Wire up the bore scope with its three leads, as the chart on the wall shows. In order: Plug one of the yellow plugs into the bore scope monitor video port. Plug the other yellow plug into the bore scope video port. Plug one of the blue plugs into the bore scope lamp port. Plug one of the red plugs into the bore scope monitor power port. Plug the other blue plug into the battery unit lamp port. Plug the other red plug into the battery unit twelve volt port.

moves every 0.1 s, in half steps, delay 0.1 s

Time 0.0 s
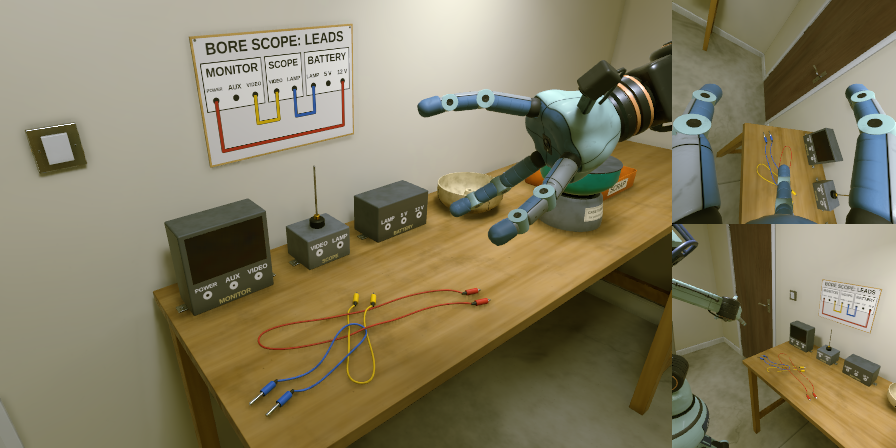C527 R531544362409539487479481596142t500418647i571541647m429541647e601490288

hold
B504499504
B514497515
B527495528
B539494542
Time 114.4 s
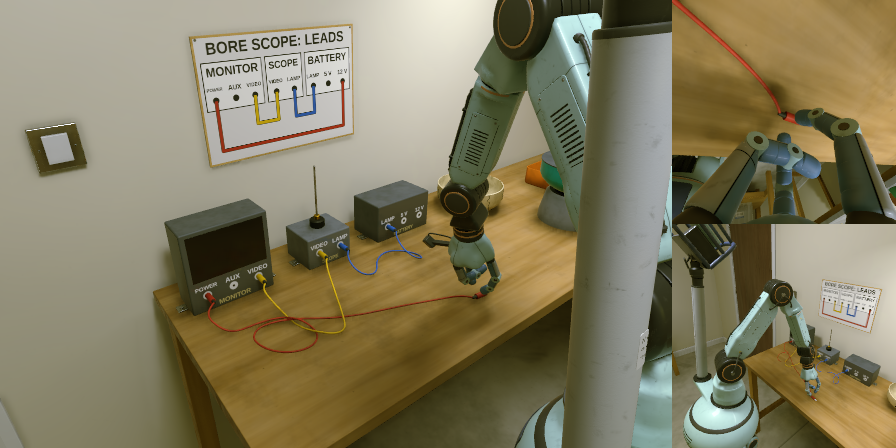C527 R572650463522597513583474549031t500528603i520512647m484510647e567509417

R500524500
R500510500
R500504500
hold
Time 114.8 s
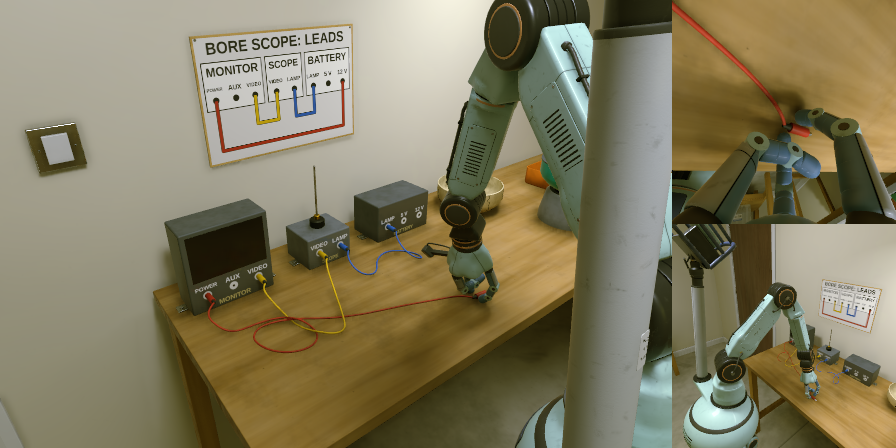C527 R572654463522597513583474549031t500528603i520512647m484510647e566513422

hold
Ri492495500
Ri488493497m505497500
Ri488493496m514492494
Ri487493494
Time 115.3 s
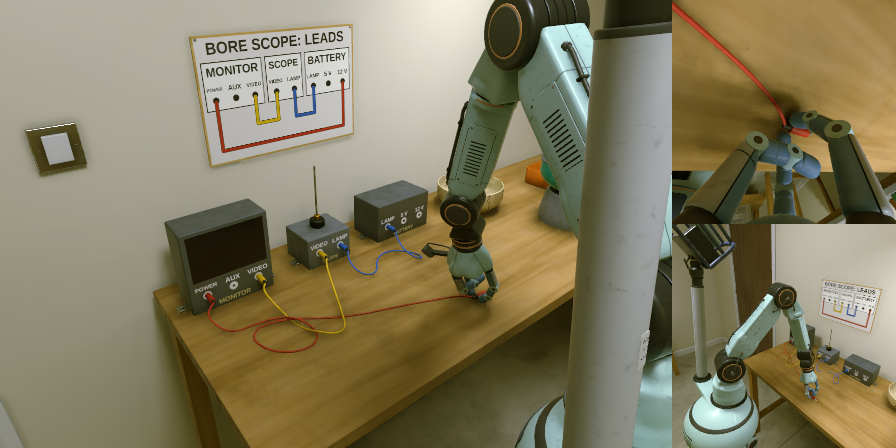C527 R572654463522597513583474549024t500528603i512507646m485509647e566513422

Ri488493495
Ri488494494
Ri488495494
Rt500500498i490497495
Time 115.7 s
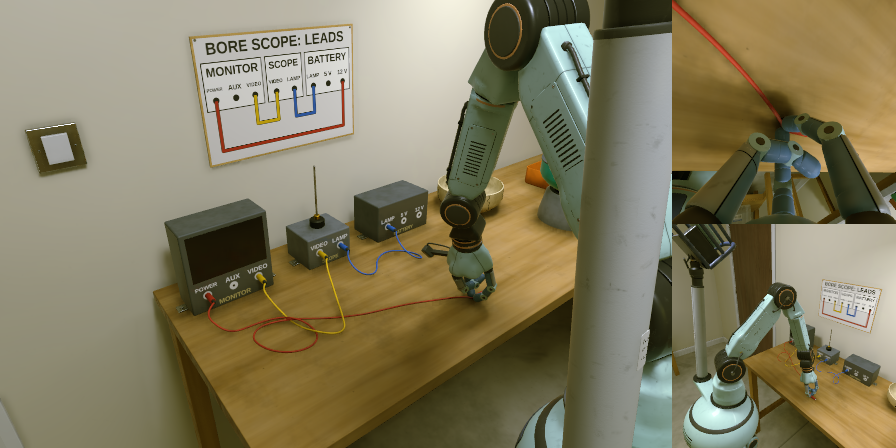C527 R572654463522597513583474549013t500528603i507502644m491502644e566513422

Rt500500497
Rm507500497
Ri491498496
hold
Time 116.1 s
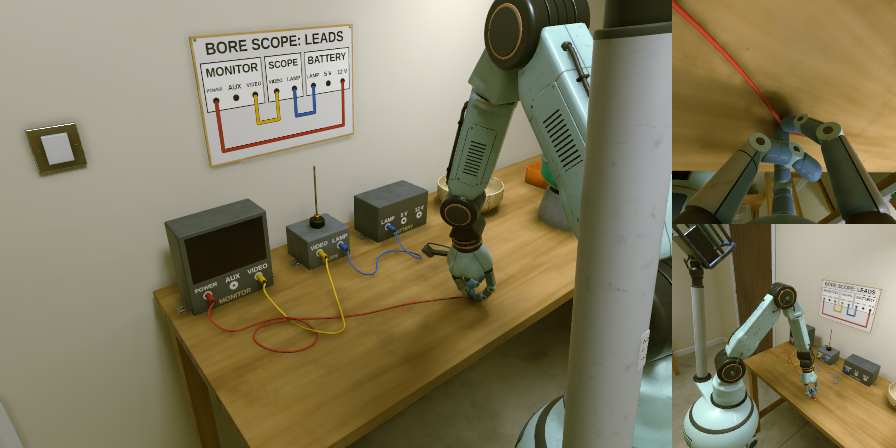C527 R572654463522597513583474549013t500528600i506502644m491502644e566513422

R500496500
R500474500
R501452504500496500500
R500452521499484496500
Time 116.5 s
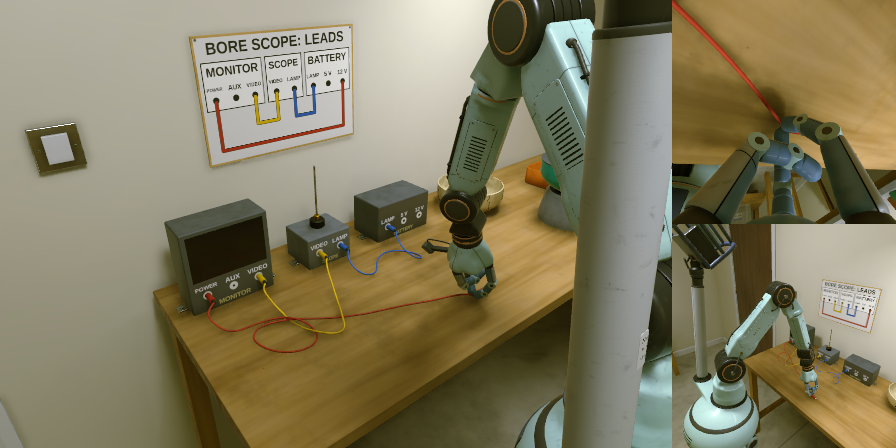C527 R572650463522597513583474550013t500528600i506501644m491502644e566511420

R499468535500472492500
R500486544499464490500
R498496546497462490500
R498500546497462490500
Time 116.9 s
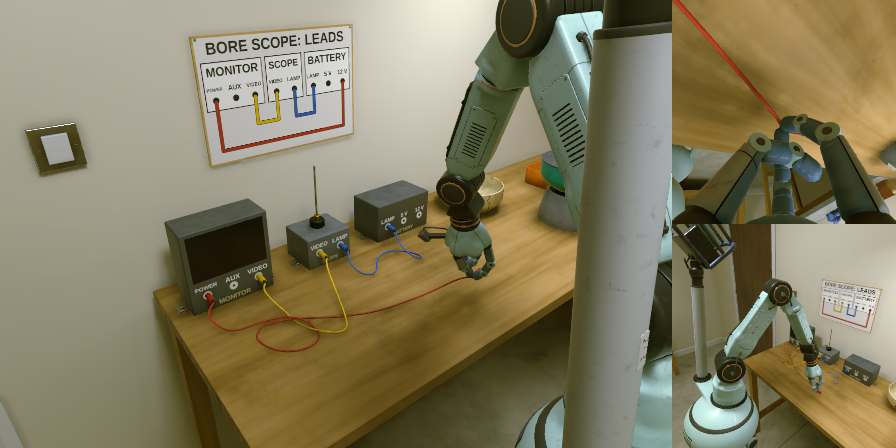C527 R572644472524595518565470570013t500528600i506501644m490502644e568509418

R500500546499464490500
R500500546500464492500
R498500546500462492500
R498500546499462490500
